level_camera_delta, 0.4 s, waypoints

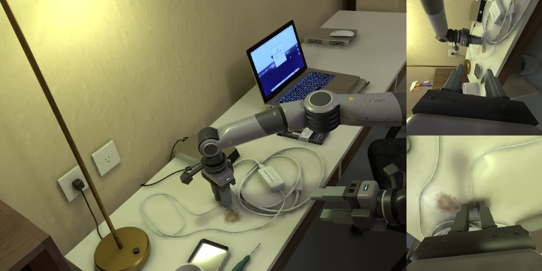R -79 763 775, 2 100 1, -58 1 81, 27. L 153 625 577, -79 34 50, 30 94 -17, 50. Camera 780, -10 56 82, 98 18 0

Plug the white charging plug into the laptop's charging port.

R500503501500500500500 L500501500500500500500
